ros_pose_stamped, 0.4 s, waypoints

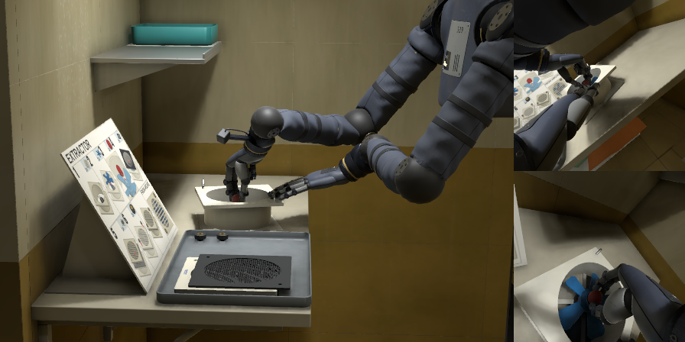R 565 -198 66, 0 0 -100, 41 -91 0, 19, tips 16 29 124, 24 64 125, 6 63 125, -10 43 56, -22 42 51. L 391 -156 36, 19 -16 -97, -93 30 -23, 30, tips 56 -104 74, 26 -144 96, 4 -154 101, -18 -145 97, -40 -123 85. Camera 710 1783 563, -9 -97 -21, -100 9 1
right_pose: {position: {x: 0.5648, y: -0.1982, z: 0.0656}, orientation: {x: 0.978, y: 0.209, z: -0.001, w: 0.001}}
right_gripper: {position: 0.0190}
right_thumb: {thumb_x: 0.0156, thumb_y: 0.0295, thumb_z: 0.1240}
right_index: {index_x: 0.0241, index_y: 0.0643, index_z: 0.1248}
right_middle: {middle_x: 0.0061, middle_y: 0.0627, middle_z: 0.1249}
right_ring: {ring_x: -0.0104, ring_y: 0.0430, ring_z: 0.0556}
right_little: {little_x: -0.0220, little_y: 0.0419, little_z: 0.0508}
left_pose: {position: {x: 0.3913, y: -0.1555, z: 0.0364}, orientation: {x: -0.580, y: 0.805, z: -0.122, w: 0.028}}
left_gripper: {position: 0.0304}
left_thumb: {thumb_x: 0.0556, thumb_y: -0.1036, thumb_z: 0.0745}
left_index: {index_x: 0.0265, index_y: -0.1441, index_z: 0.0963}
left_middle: {middle_x: 0.0044, middle_y: -0.1538, middle_z: 0.1014}
left_ring: {ring_x: -0.0177, ring_y: -0.1450, ring_z: 0.0974}
left_little: {little_x: -0.0397, little_y: -0.1231, little_z: 0.0852}

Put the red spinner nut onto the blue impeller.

right_pose: {position: {x: 0.5659, y: -0.1990, z: 0.0654}, orientation: {x: 0.975, y: 0.221, z: -0.001, w: 0.001}}
right_gripper: {position: 0.0227}
right_thumb: {thumb_x: 0.0154, thumb_y: 0.0268, thumb_z: 0.1241}
right_index: {index_x: 0.0246, index_y: 0.0667, index_z: 0.1249}
right_middle: {middle_x: 0.0062, middle_y: 0.0650, middle_z: 0.1251}
right_ring: {ring_x: -0.0106, ring_y: 0.0427, ring_z: 0.0557}
right_little: {little_x: -0.0213, little_y: 0.0410, little_z: 0.0513}
left_pose: {position: {x: 0.3885, y: -0.1538, z: 0.0265}, orientation: {x: -0.582, y: 0.807, z: -0.102, w: 0.010}}
left_gripper: {position: 0.0149}
left_index: {index_x: 0.0263, index_y: -0.1435, index_z: 0.0959}
left_middle: {middle_x: 0.0034, middle_y: -0.1428, middle_z: 0.1124}
left_ring: {ring_x: -0.0166, ring_y: -0.1353, ring_z: 0.1059}
left_little: {little_x: -0.0397, little_y: -0.1231, little_z: 0.0853}
